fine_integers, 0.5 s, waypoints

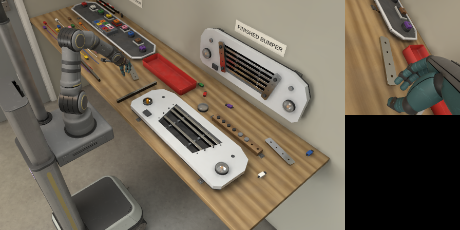R 447 220 98, -1 0 -100, 89 45 -1, 23, tips 13 22 105, 20 57 105, 5 57 105. Base. Camera -224 -1059 1162, 44 56 -70, 78 -62 0
44653,21973,9793,-16440,-26660,121,2270,1254,2159,10460,2020,5703,10543,500,5674,10533,0,0,0

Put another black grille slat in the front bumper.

38000,40808,10018,-20360,-23938,60,2323,1266,2122,10467,2019,5725,10547,498,5694,10540,4,-4,0
